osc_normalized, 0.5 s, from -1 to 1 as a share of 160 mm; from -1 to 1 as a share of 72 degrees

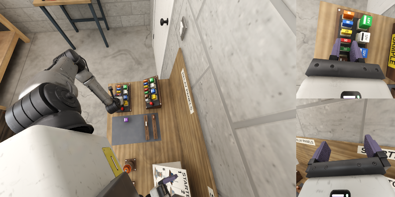R 196 -156 393, 92 -11 38, -19 -97 16, 94. L 190 461 69, 34 62 -71, 88 -48 0, 28. Base. Head 56 69. Camera 191 47 907, 20 30 -93, 83 -56 0

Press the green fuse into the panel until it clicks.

[0.000, 0.000, 0.000, 0.000, 0.000, 0.000, -1.00, -0.001, 0.000, -0.065, 0.000, 0.000, 0.000, 0.53, 0.000, 0.000, 0.000, 0.000, 0.000]
